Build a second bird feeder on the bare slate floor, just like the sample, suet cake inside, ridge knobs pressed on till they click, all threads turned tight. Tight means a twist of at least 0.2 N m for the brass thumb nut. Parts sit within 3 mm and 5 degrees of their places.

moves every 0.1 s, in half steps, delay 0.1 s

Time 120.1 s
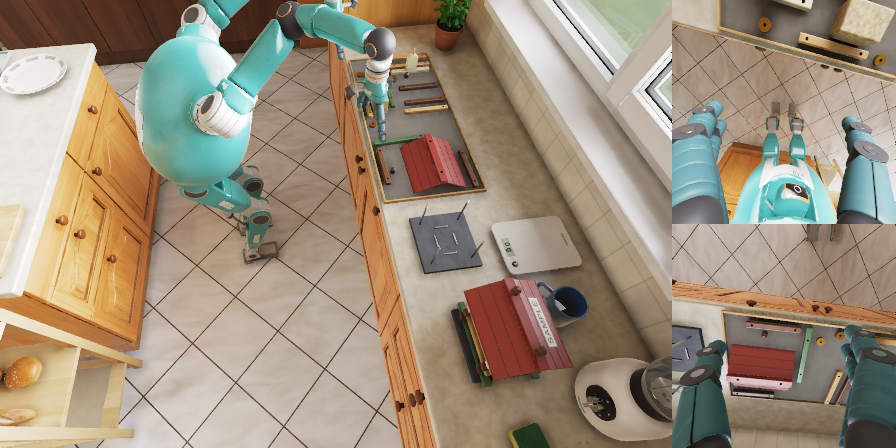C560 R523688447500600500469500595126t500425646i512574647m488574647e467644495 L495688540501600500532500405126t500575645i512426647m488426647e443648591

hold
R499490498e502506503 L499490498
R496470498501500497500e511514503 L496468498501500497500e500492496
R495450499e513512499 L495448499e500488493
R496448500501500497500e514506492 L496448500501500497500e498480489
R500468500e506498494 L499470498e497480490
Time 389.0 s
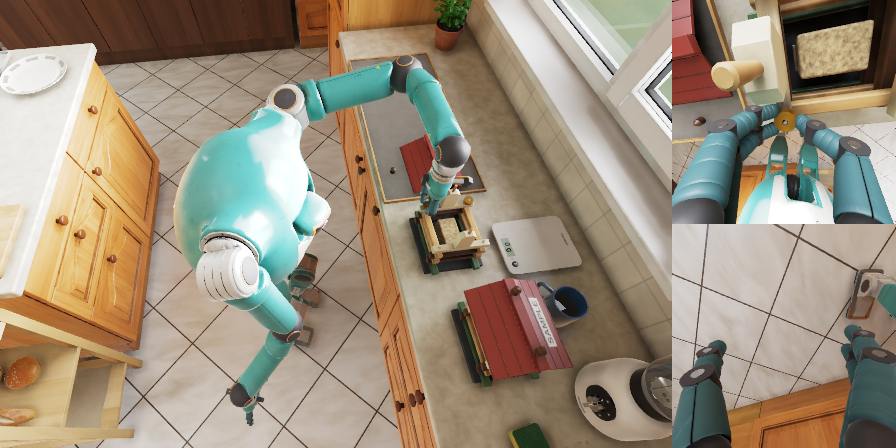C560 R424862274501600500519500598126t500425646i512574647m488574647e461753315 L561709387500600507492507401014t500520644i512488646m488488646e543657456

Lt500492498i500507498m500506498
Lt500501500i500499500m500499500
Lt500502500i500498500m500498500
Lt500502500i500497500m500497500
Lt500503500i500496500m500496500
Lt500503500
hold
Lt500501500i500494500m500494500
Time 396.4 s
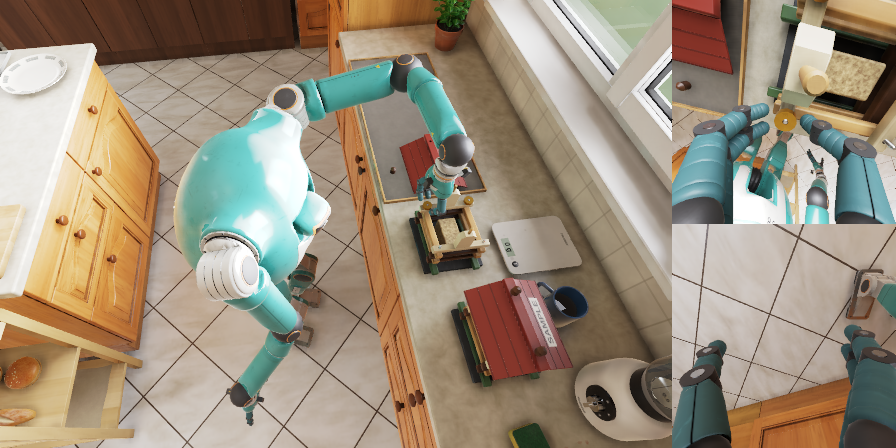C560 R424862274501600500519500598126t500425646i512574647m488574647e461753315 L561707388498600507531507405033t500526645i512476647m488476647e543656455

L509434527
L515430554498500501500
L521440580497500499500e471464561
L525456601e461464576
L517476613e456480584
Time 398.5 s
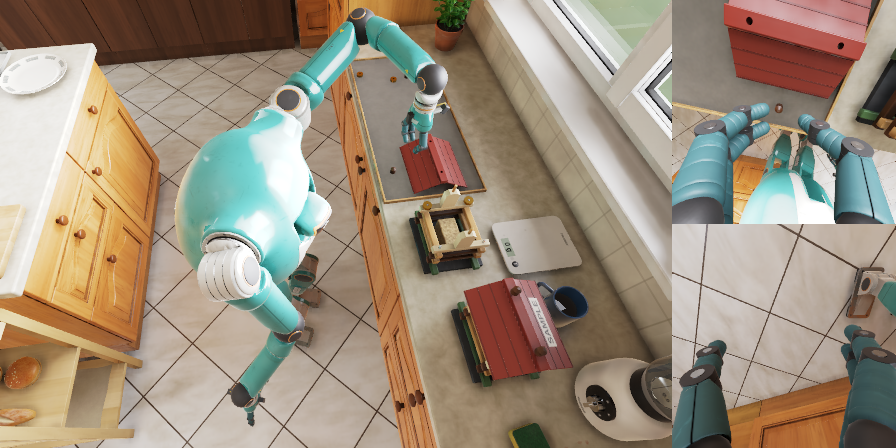C560 R426862274501600500519500598126t500425646i512574647m488574647e463753315 L556703439499600504531504405031t500524645i512476647m488476646e516650499

B540497501
B533498501
B517499501
hold
hold
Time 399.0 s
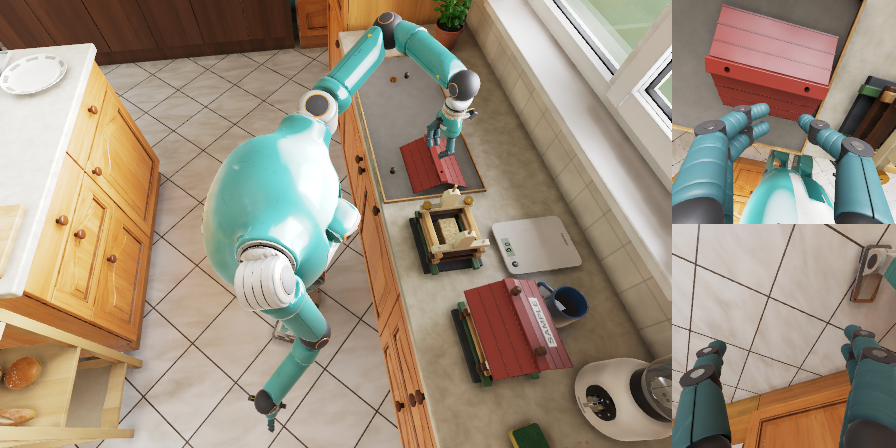C560 R443862269500600500519500598126t500425646i512574647m488574647e480753311 L573704434498600504531505405031t500524645i512476647m488476646e532650495

hold
L504502500
hold
hold
hold
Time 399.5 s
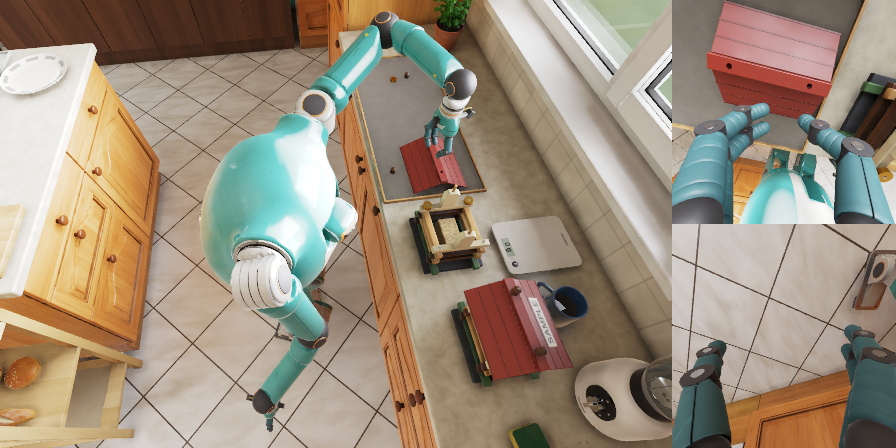C560 R442862270500600500519500598126t500425646i512574647m488574647e479753311 L572704435499600504531504405031t500524645i512476647m488476646e531650495

hold
hold
L506490518i500501500m500501500
L512484540500498500500
L519492568500492500500
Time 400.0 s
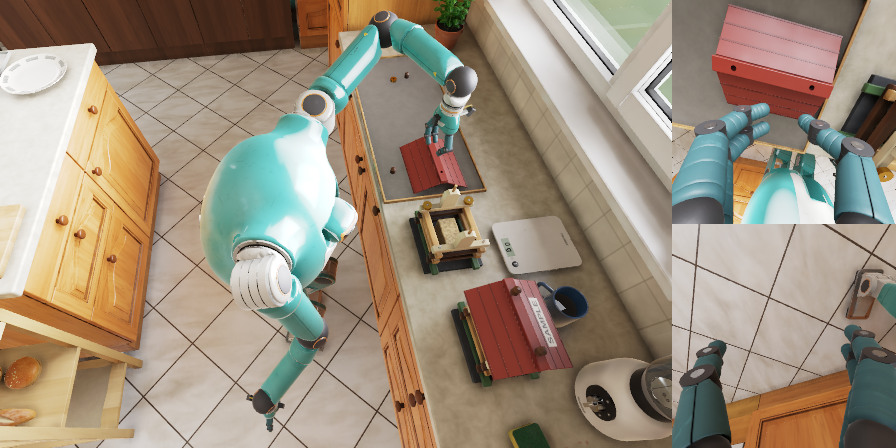C560 R442862270501600500519500598126t500425646i512574647m488574647e479753311 L572702437499600504531504405031t500524645i512476647m488477646e531650495

L525506590500488500500
L529516608499486498500
L526520617499486498500
L511522618499484498500
L492522618499484498500
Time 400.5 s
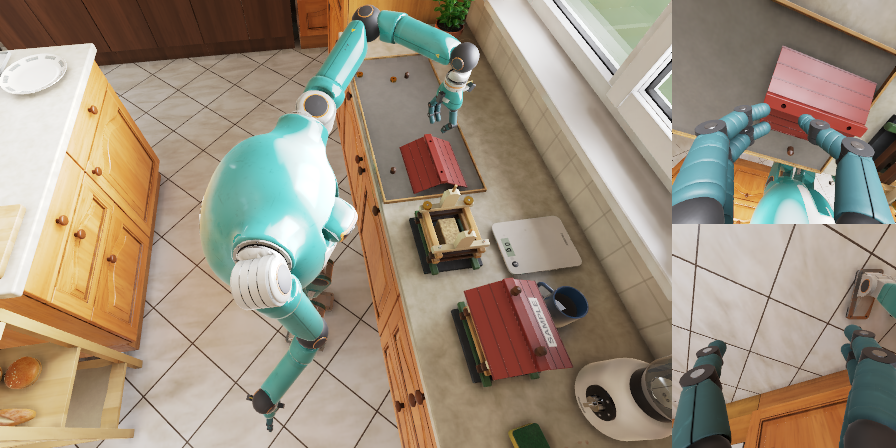C560 R442862270501600500519500598126t500425646i512574647m488574647e479753311 L579705464499600503542503409030t500525645i512477647m488477646e519650503

L470522615500484500500
L454522612500484500500
L448524609499484498500
L448524609499486498500
L451524610500486500500e439488506
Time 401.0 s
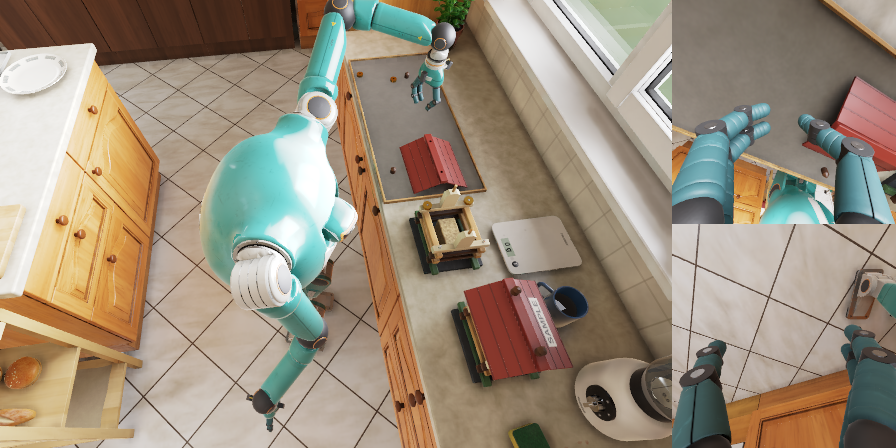C560 R442862270501600500519500598126t500425646i512574647m488574647e479753311 L570712495499600501556502417030t500525645i512477647m488477646e499647509

L454524612500484500500e454494504
L463526614501484497500e466496501
L466526617502484499500
L472526618500484500500
L475524616499484498500
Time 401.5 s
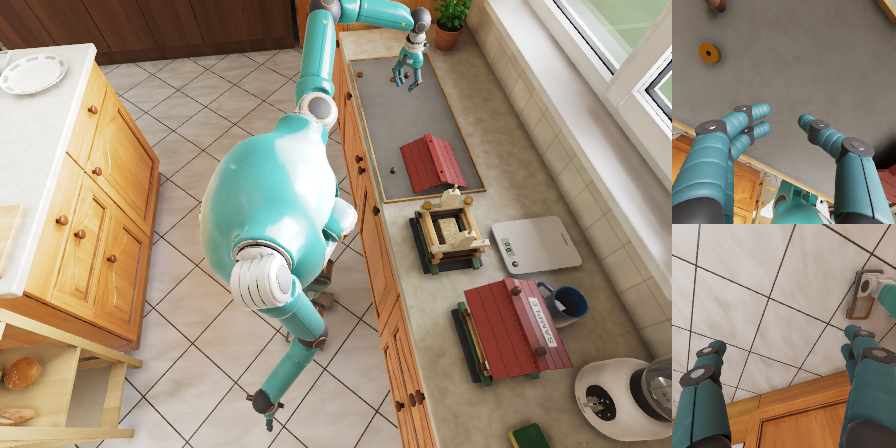C560 R441862270501600500519500598126t500425646i512574647m488574647e479753311 L559719526499600500567501426030t500525645i512477647m488477646e488645510

L480522609502486499500
L485520597502488499500
L488516574502492499500
L492510553502496499500
L496504528
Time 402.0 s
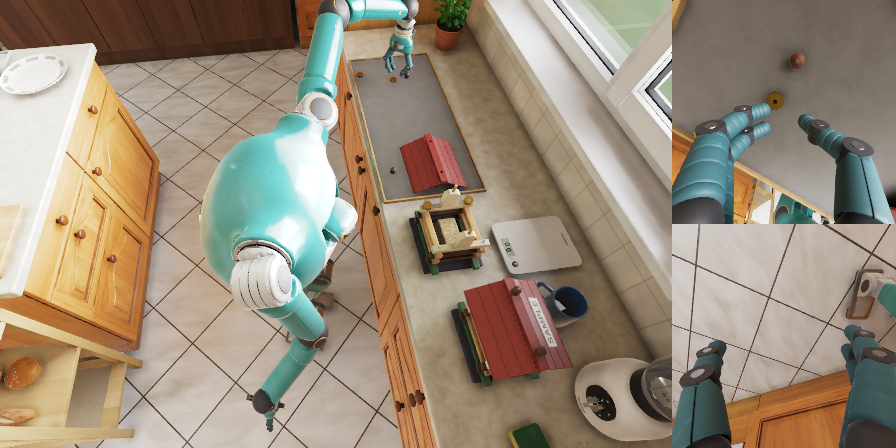C560 R442862270501600500519500598126t500425646i512574647m488574647e479753311 L555724552500600500575500433030t500525645i512477647m488477646e495648510

hold
L500500500
hold
L500504500
L497518499
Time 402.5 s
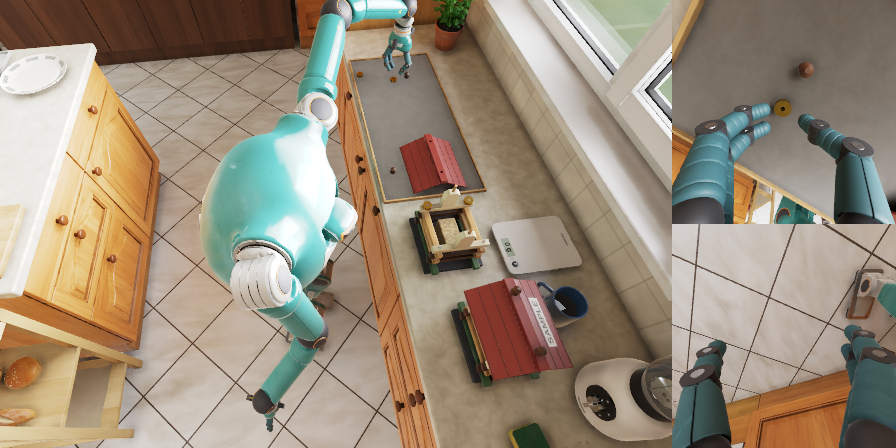C560 R442862270501600500519500598126t500425646i512574647m488574647e479753311 L555724554500600500575500434030t500525645i512477647m488477646e497649510

L495532499
L496538498498498501500
L499536498
L497528499
L497518499
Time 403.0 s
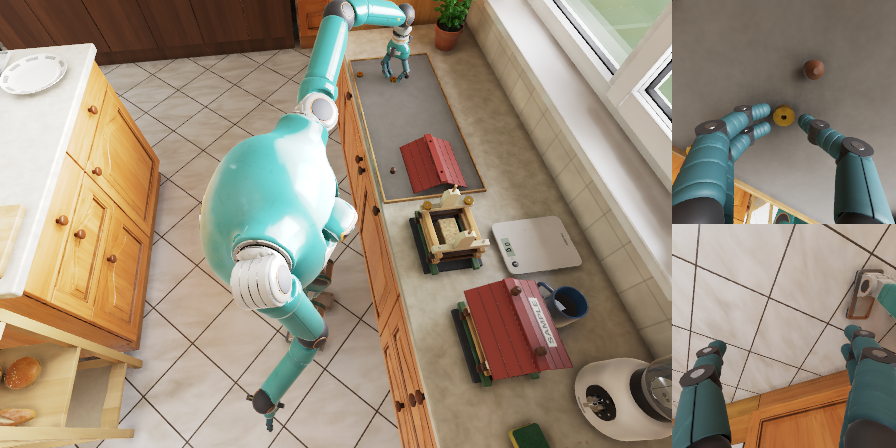C560 R441862270501600500519500598126t500425646i512574647m488574647e479753311 L554733554500600499575500434030t500525645i512477647m488477646e498650510

L500510500
hold
hold
Lt500496500i500504500m500504500
Lt500495500i500505500
Lt500495500i500505500m500505500
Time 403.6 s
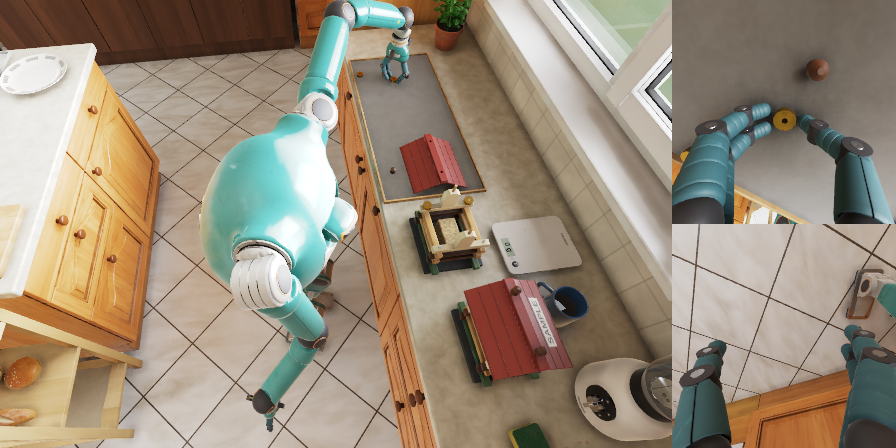C560 R442862270501600500519500598126t500425646i512574647m488574647e479753311 L554734554500600500575500434027t500523646i512478647m488479646e499651510

Lt500495500i500506500m500505500
Lt500495500i500505500m500504500
Lt500499500i500506500m500505500
L500502500t500499500i500502500m500501500
Lt500494498i500504498m500503499
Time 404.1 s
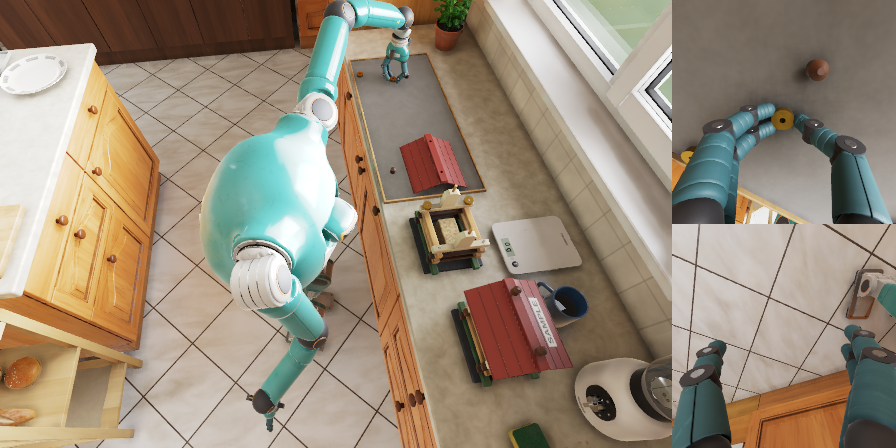C560 R442862270501600500519500598126t500425646i512574647m488574647e479753311 L554734554500600500575500434019t500519646i512482648m488483647e499650510

Lt500490496i500507497m500506498
Lt500487495i500509497m500508497
L499498498i500509497
L500482496m500509497
L503460489
L508446463500504500500
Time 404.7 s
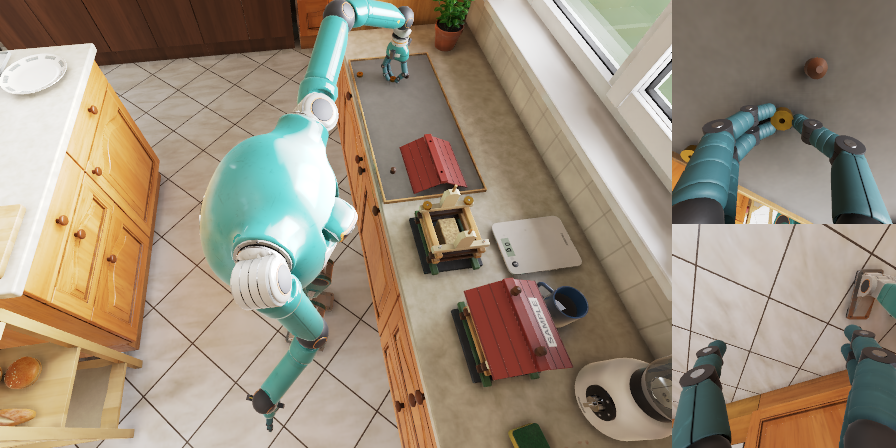C560 R441862270500600500519500598126t500425646i512574647m488574647e479753311 L554733553500600499575500434016t500517645i512483647m488484647e498650510

L513440435500506500500
L518438408500506500500e456482500
L521442393500508500500
L524444386500510500500
L524446386499510503500
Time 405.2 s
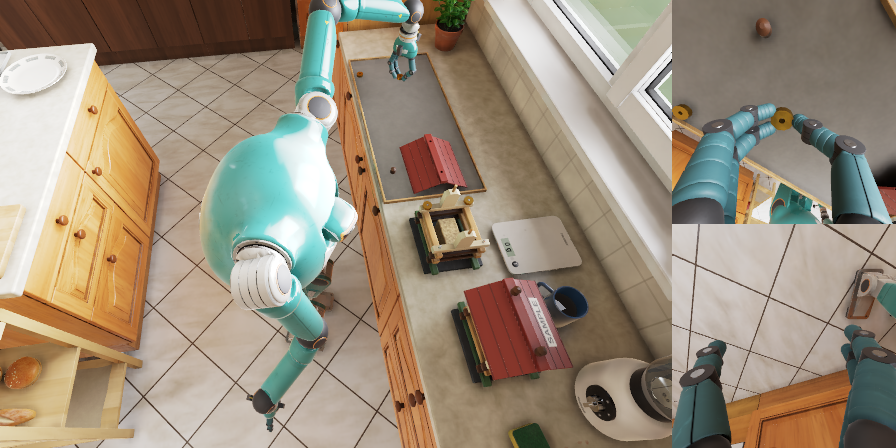C560 R442862270501600500519500598126t500425646i512574647m488574647e479753311 L558717534501600500572500430016t500517645i512483647m488484647e488645510

L527446384498510501500
L532450384498510501500
L537456386498508501500
L545462386498508501500
L552466386498510501500
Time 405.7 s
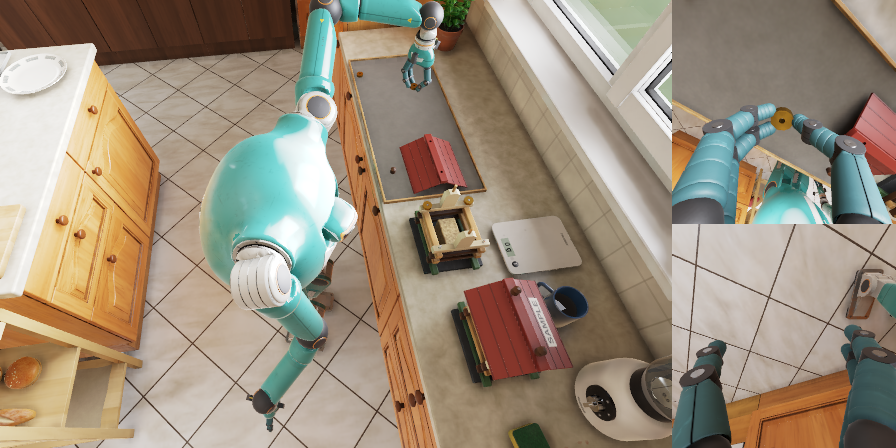C560 R441862270501600500519500598126t500425646i512574647m488574647e479753311 L565703503500600501565501424016t500517645i512483647m488484647e491644510

L557468388498510501500
L559470387498510501500
L557472388498510501500
L550476383500510500500e593510462
L540478379500508500500e589502457
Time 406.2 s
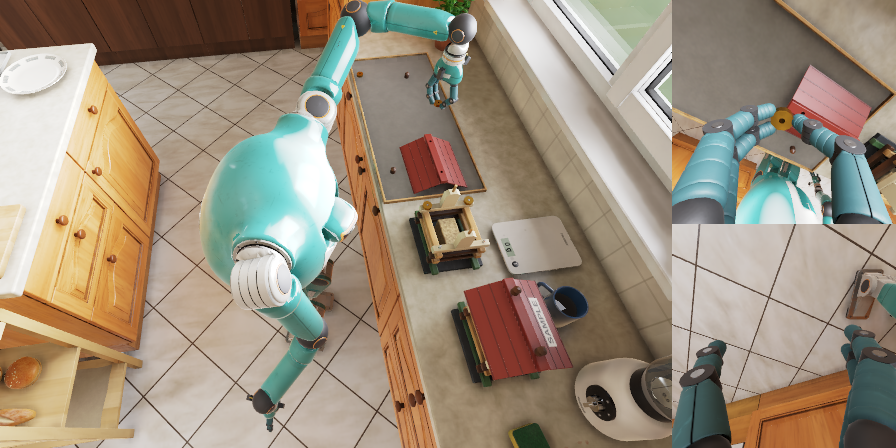C560 R442862270500600500519500598126t500425646i512574647m488574647e479753311 L579695472499600500558501419016t500517645i512483647m488484647e514649505

L527480375499508498500e580500451
L516490373498510501500e576506448
L507486373499510498500e569498444
L504492372500510500500
L503490371500510500500
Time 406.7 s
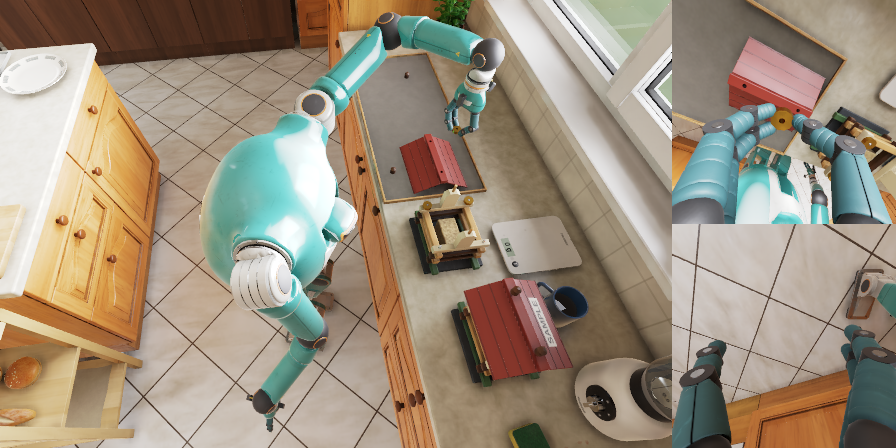C560 R441862270500600500519500598126t500425646i512574647m488574647e479753311 L585690438500600500551501414016t500517645i512483647m488484647e536649491

L503496371498510501500
L506498371498508501500
L509504372500508500500
L510512371499510498500e549498397
L511518373497510499500e539498396
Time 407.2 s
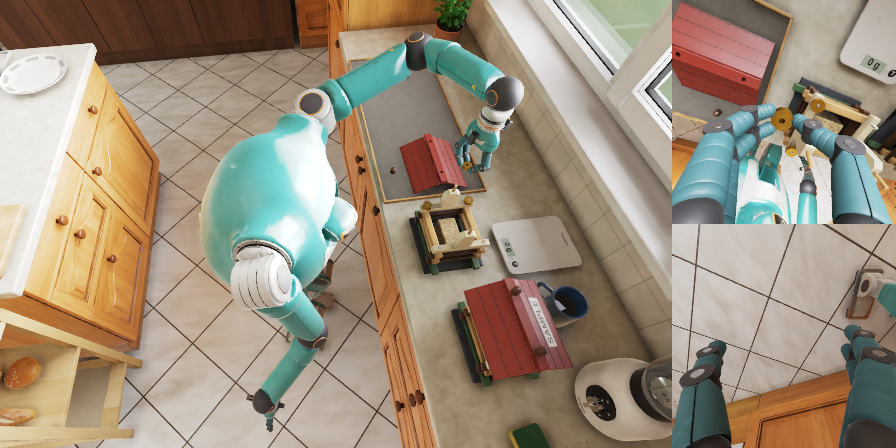C560 R442862270501600500519500598126t500425646i512574647m488574647e479753311 L586689403499600501543501410016t500517645i512483647m488484647e553649466

L512520375499510498500
L515522375499508498500t500490496m500510496
L514528385500508500500
L511532401500508500500
L507538436
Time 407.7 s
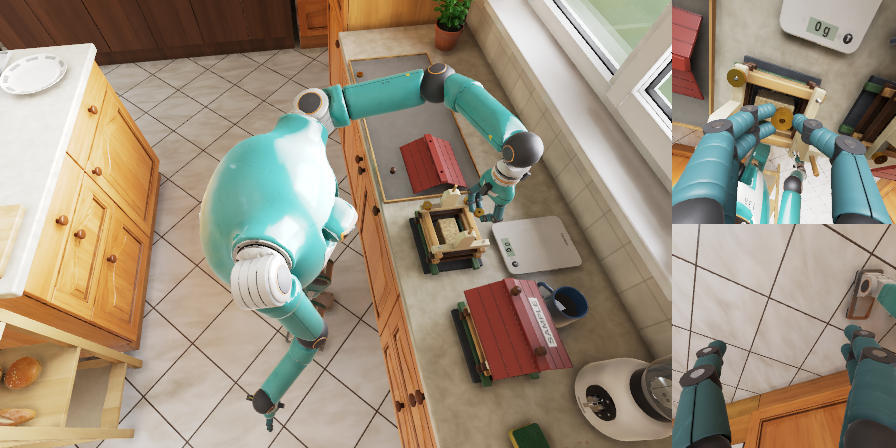C560 R441862270500600500519500598126t500425646i512574647m488574647e479753311 L589695369499600501535501406016t500517645i512483647m488484646e561651436

L502540468
L501526490
hold
hold
hold
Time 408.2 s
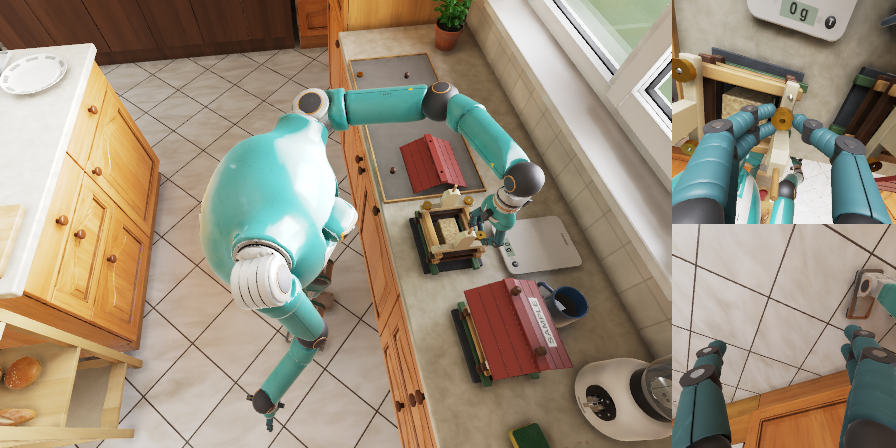C560 R442862270501600500519500598126t500425646i512574647m488574647e479753311 L590702359499600501534501406016t500517645i512483647m488484646e561654427

L512504500499500498500
L520508498
L521510497
L519508496499500498500
L511506498
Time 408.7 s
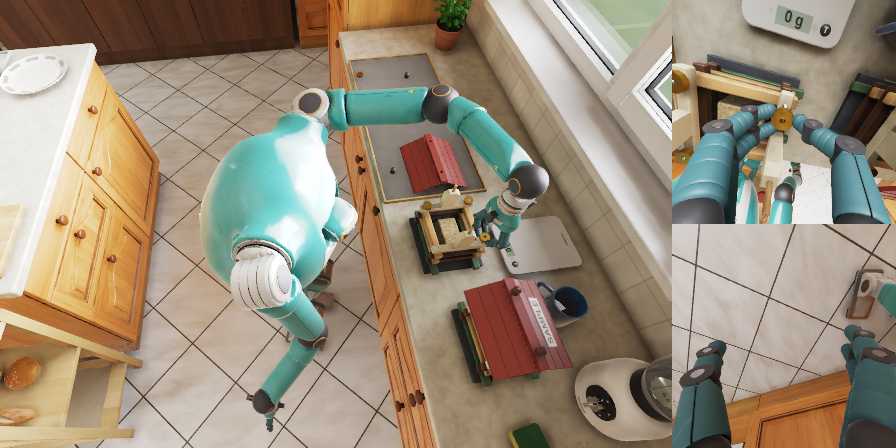C560 R442862270501600500519500598126t500425646i512574647m488574647e479753311 L594704359500600500534500406016t500517645i512483647m488484646e561655426

L503506501
L500506500
L500508500
L500510500
L500510500
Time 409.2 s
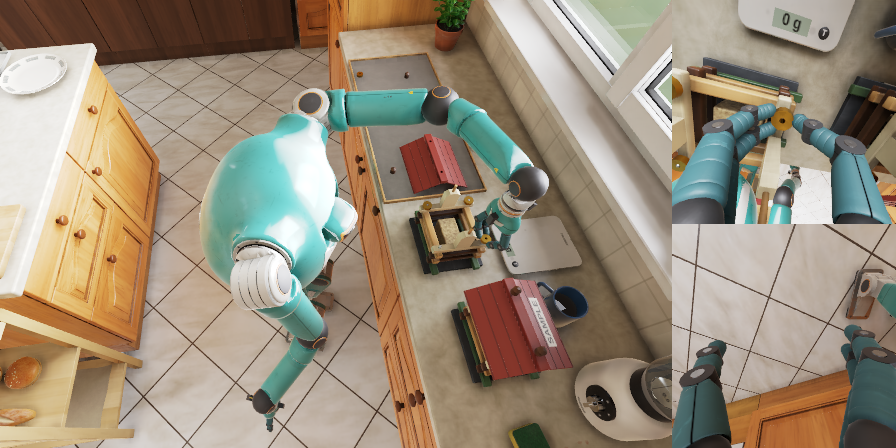C560 R442862270501600500519500598126t500425646i512574647m488574647e479753311 L595706359501600500534499406016t500517645i512483647m488484646e562656425

hold
hold
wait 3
L500502500
L500504500500504500500
L500504500500520500500
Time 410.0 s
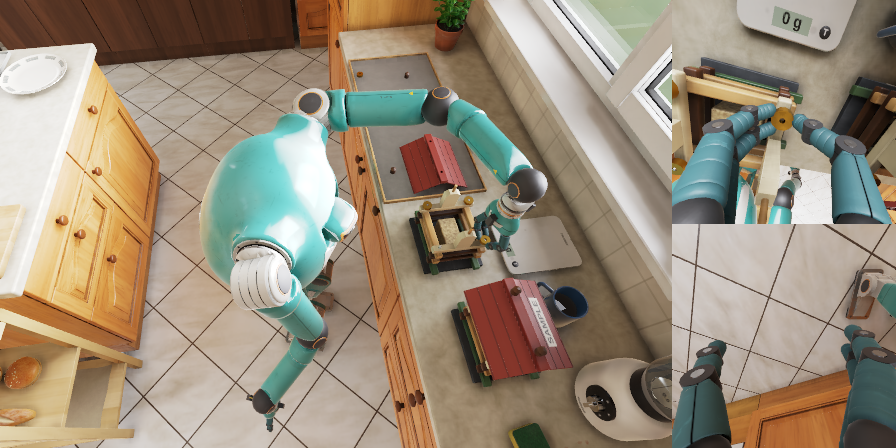C560 R442862270501600500519500598126t500425646i512574647m488574647e479753311 L595707359501600500533499406016t500517645i512483647m488484646e562657426

L500504500500538500500
L500504500500546500500
L500504500500542500500
L500504500500526500500
hold
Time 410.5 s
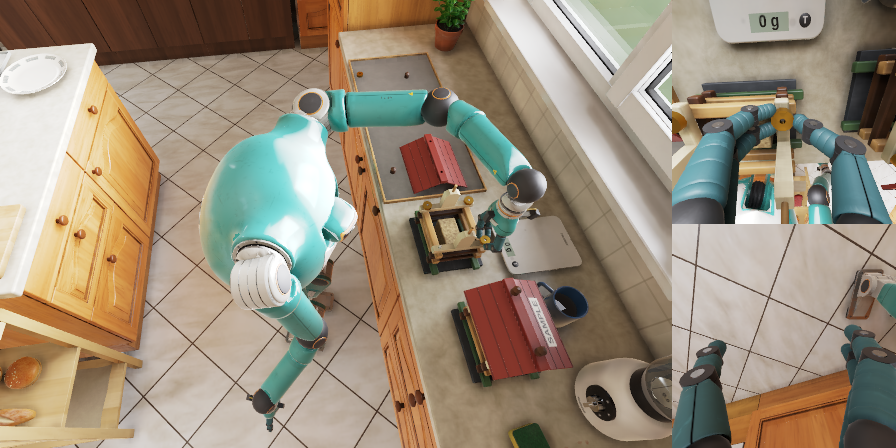C560 R441862270501600500519500598126t500425646i512574647m488574647e479753311 L595707359501600500501500400016t500517645i512483647m488484646e562658426

L502504499500502500500
hold
hold
L500500500
hold
hold
hold
L500500500
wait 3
Lm500508497
Lt500495499i500504499m500504499
Lt500501500i500499500m500499500
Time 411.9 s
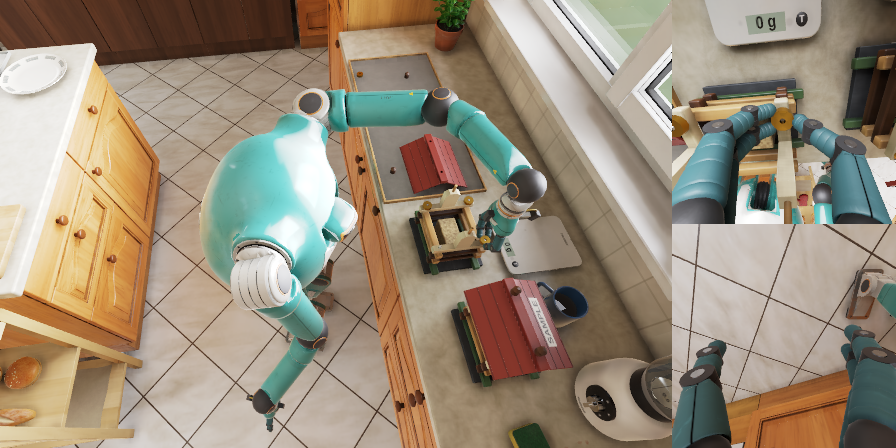C560 R442862270501600500519500598126t500425646i512574647m488574647e479753311 L595707359501600500499500400018t500518646i512483647m488484646e562658426

Lt500502500i500498500m500498500
Lt500503500i500497500m500497500
Lt500503500i500497500m500497500
hold
Li500498500m500498500
hold
L500502500500490500500m500499500
L500504500500476500500m500499500
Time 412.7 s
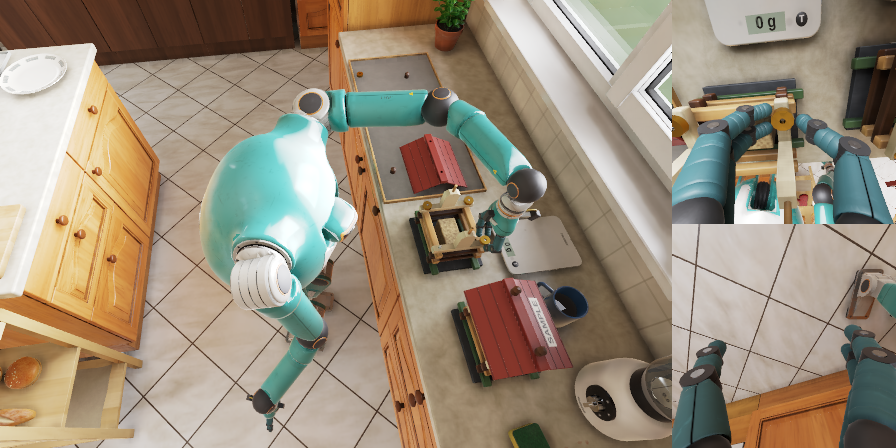C560 R442862270501600500519500598126t500425646i512574647m488574647e479753311 L595707359501600500499500400026t500522646i512479647m488480646e562658426

L511502510501476502500
L526496524
L517494520501496502500
L489498504
L466500497t500498499
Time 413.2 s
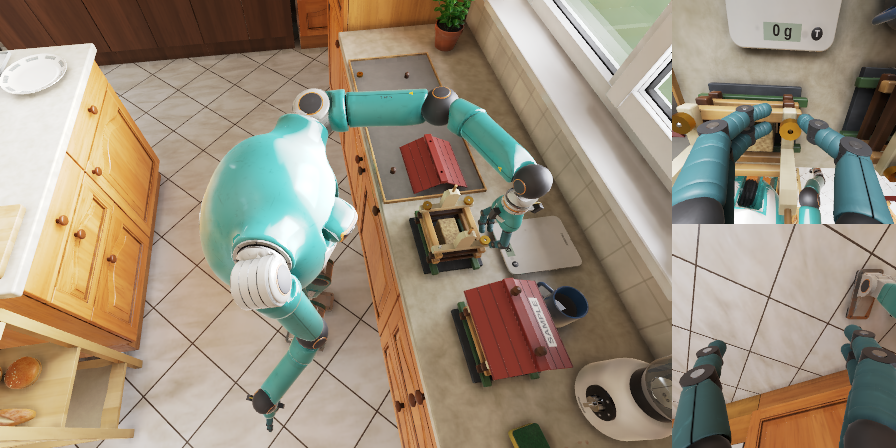C560 R442862270501600500519500598126t500425646i512574647m488574647e479753311 L598707362500600500513500401028t500524646i512478647m488479646e562658427

L453500502
L463500492t500494498
L489500465t500493498
L511500456t500496499
L524500477t500500501
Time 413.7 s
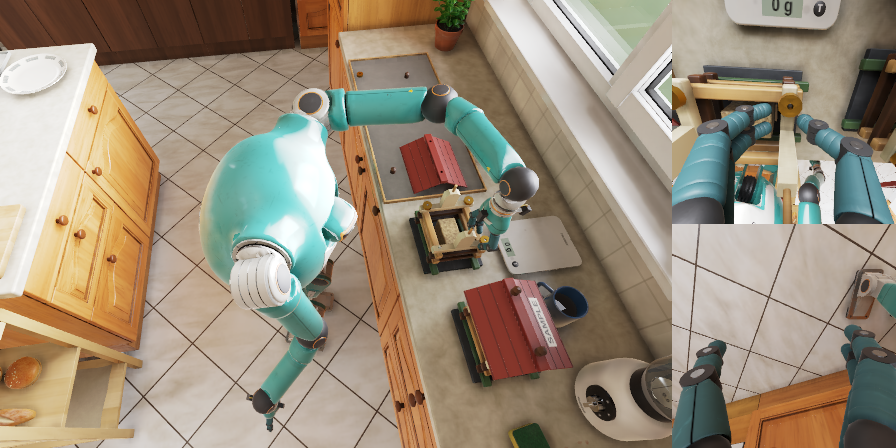C560 R441862270501600500519500598126t500425646i512574647m488574647e479753311 L590707358500600500514500401026t500522645i512478647m488479646e562657426

L531502498t500501501i500506499
L535502505i500511498
L534502503t500501500i500511497
L537500499i500508498
L522500510i500501500m500508499
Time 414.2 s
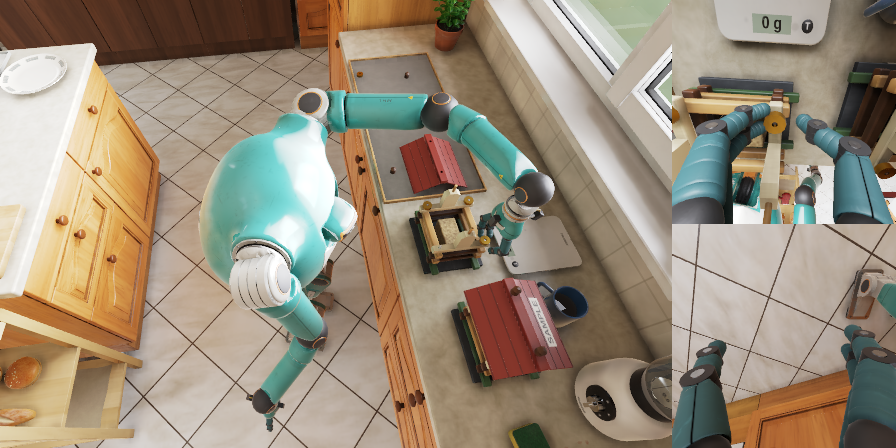C560 R441862270501600500519500598126t500425646i512574647m488574647e479753311 L597707357499600501514501401030t500522646i512479647m488472648e561658421

L499500533i500498501m500510498
L480500533m500509498
L468500512m500503500
L460500498i500499500m500499500
L453502502t500497499
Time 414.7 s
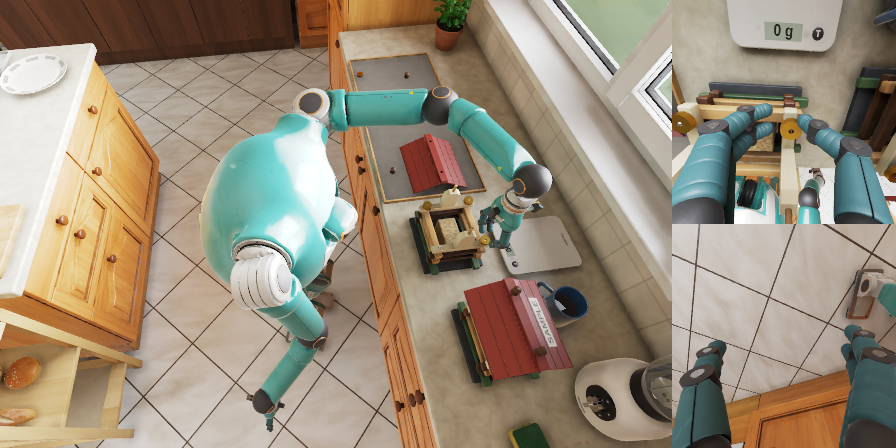C560 R442862270501600500519500598126t500425646i512574647m488574647e479753311 L597707362500600500514500401028t500525646i512479647m488481646e562658427

L465500492m500498500
L489500465t500494498
L512500458t500497499
L526502478t500499500
L533502497t500501501
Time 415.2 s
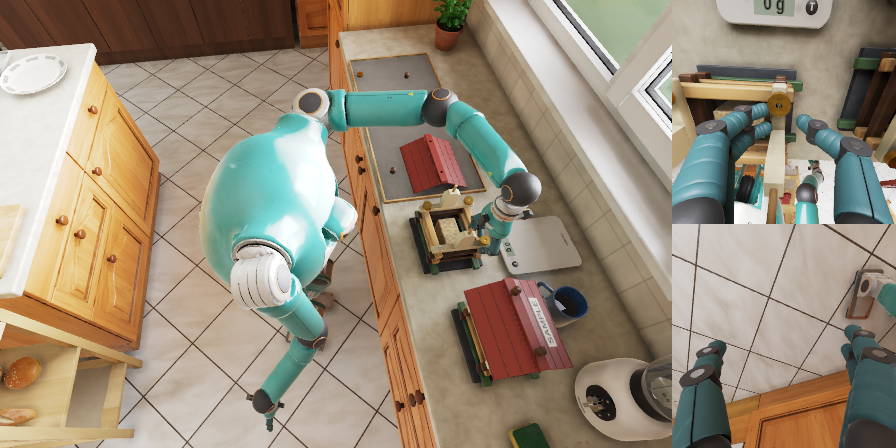C560 R441862270501600500519500598126t500425646i512574647m488574647e479753311 L591707356499600501514501401028t500522645i512474648m488479646e561658424

L534502503i500510498
L534500503i500511498
L538502501i500509498m500505499
L523502512i500502500m500509499
L499500533i500499500m500511498
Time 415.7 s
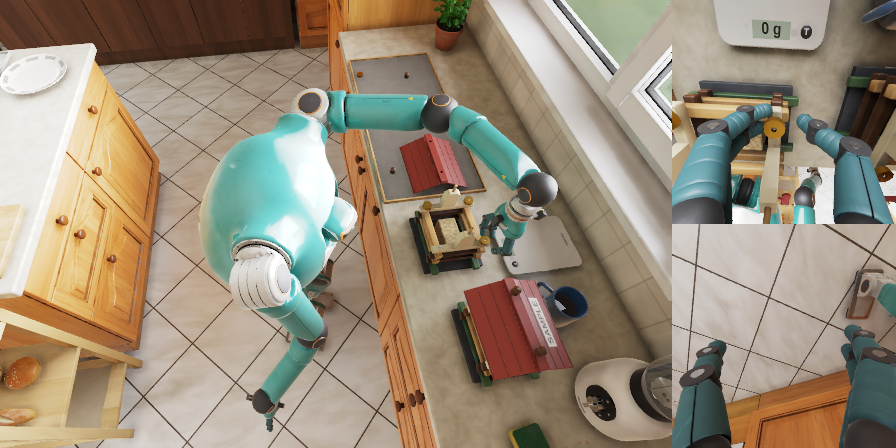C560 R441862270501600500519500598126t500425646i512574647m488574647e479753311 L599707357499600501514501401030t500523646i512481646m488471648e561658419

L480498533i500497501m500510498
L469500514m500503499
L461502500m500499500
L453502502t500497499m500497501
L464500491
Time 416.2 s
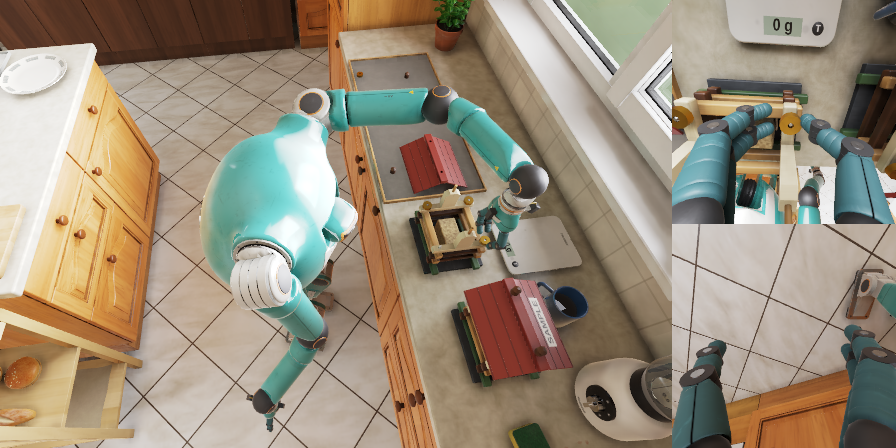C560 R442862270501600500519500598126t500425646i512574647m488574647e479753311 L595707361500600500514500401030t500527647i512479647m488481646e562658428

L490500464t500494498
L512502458t500497499
L525502479t500499500
L533500497t500501501
L535502505i500511498
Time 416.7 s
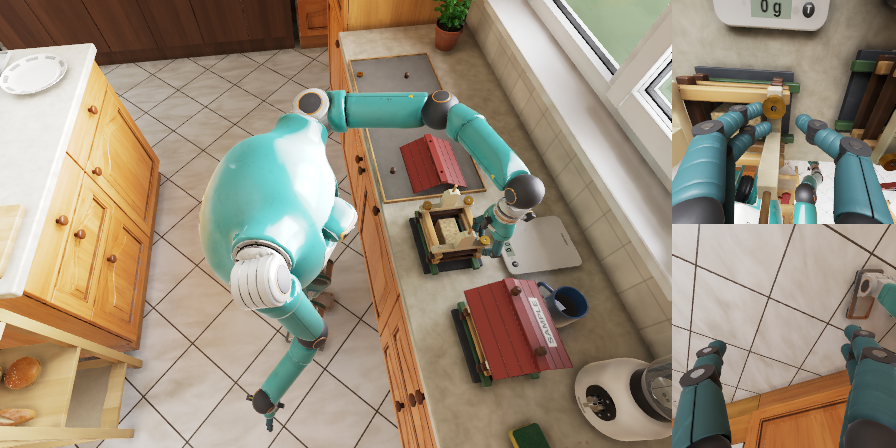C560 R441862270501600500519500598126t500425646i512574647m488574647e479753311 L592707356499600501514501401030t500522645i512470648m488479647e561658423

L535502505t500501500i500512497
L538502501i500510497m500505499
L523502512i500502499m500509498
L500500532i500498501m500511498
L480500533m500509498
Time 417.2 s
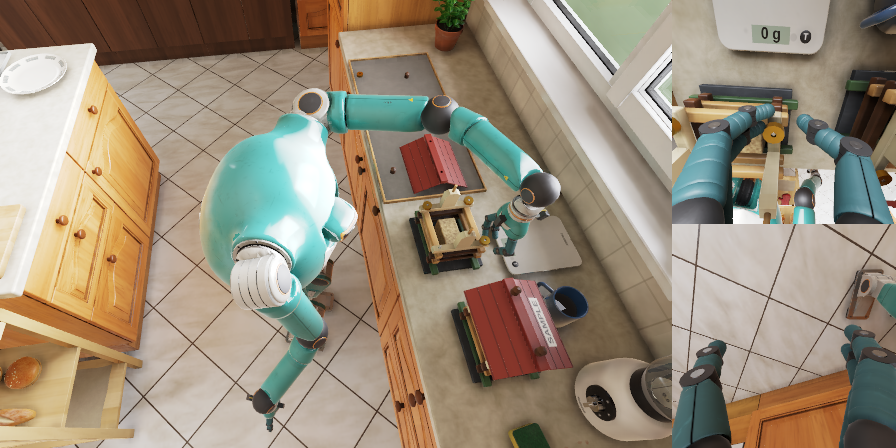C560 R441862270500600500519500598126t500425646i512574647m488574647e479753311 L600708358499600501513501401028t500523645i512482645m488473648e561658420

L468500512i500497501m500502499
L461500500m500498500
L453500502t500497500
L473500502t500495499
L514500492t500494499
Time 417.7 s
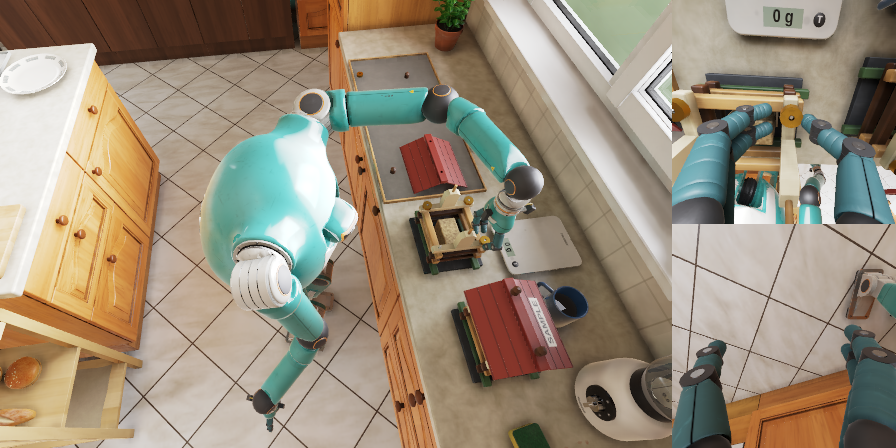C560 R442862270501600500519500598126t500425646i512574647m488574647e479753311 L592708361500600500513500401031t500527646i512479647m488479646e562658430

L530502485t500495499
L520502491500500500500t500495499
hold
Lt500501500
hold
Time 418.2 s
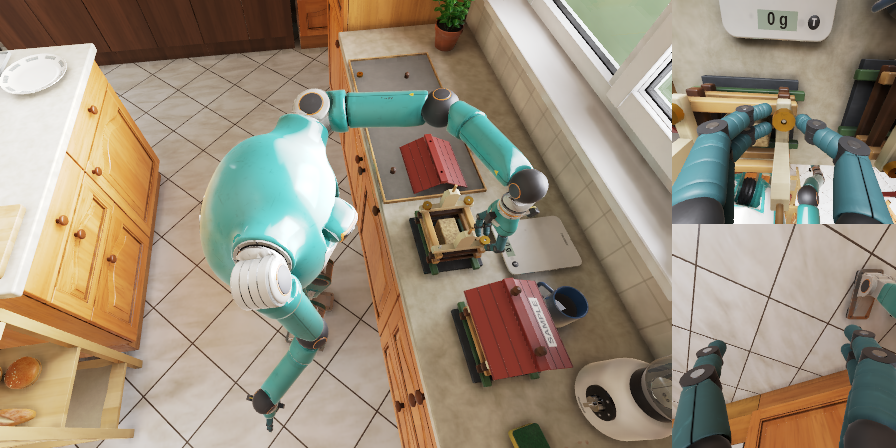C560 R442862270500600500519500598126t500425646i512574647m488574647e479753311 L595708359500600500513500401025t500521645i512479647m488479646e562658426

L510498508
L525498520
L516498519
L488500503
L466500497
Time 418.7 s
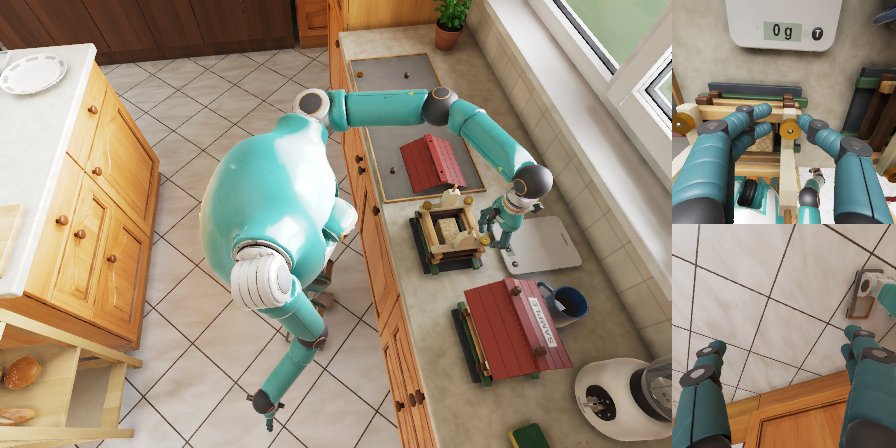C560 R442862270501600500519500598126t500425646i512574647m488574647e479753311 L598707362500600500513500401028t500524646i512479647m488479646e562658427

L453500502
L463500492t500494499
L488500463t500493498
L510500457
L525500479t500500499
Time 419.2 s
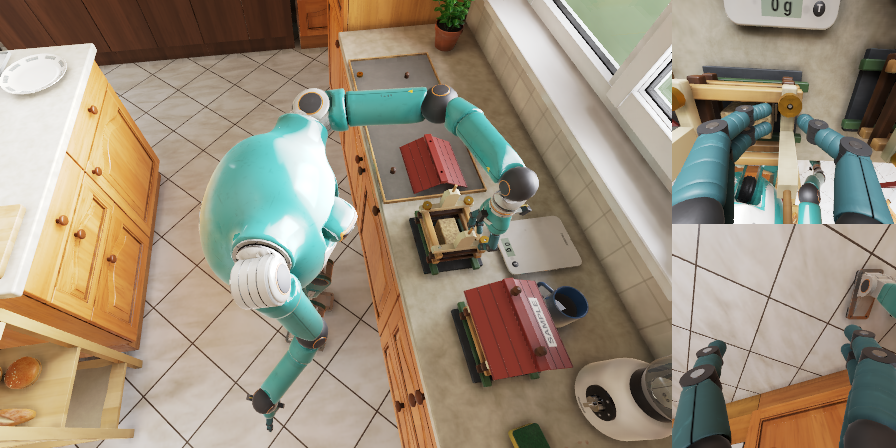C560 R441862270501600500519500598126t500425646i512574647m488574647e479753311 L590707358500600500513500401026t500522646i512478647m488479646e562658426

L531500498t500501501i500506499
L534502503i500510498
L534502503i500511497
L537502499i500509498
L523502512i500501500m500509499
